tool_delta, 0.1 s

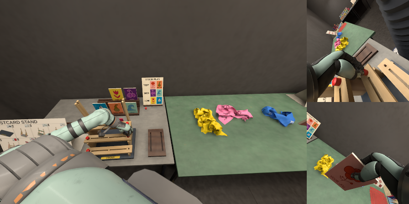R 504 167 166, 3 99 16, 22 -17 96, 3, tips 13 31 105, 21 46 106, 6 47 106. L -162 591 313, 0 100 0, -100 0 -6, 0, tips 13 -35 104, 20 -43 105, 5 -46 105. Base. Head 28 44. Camera 746, 0 70 71, 100 0 0

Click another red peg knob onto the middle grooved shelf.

R500500500500500500497t500504499i499498499m500498499 L501500496500500500500t500498499i500500500m500501499 B500500500 E500500
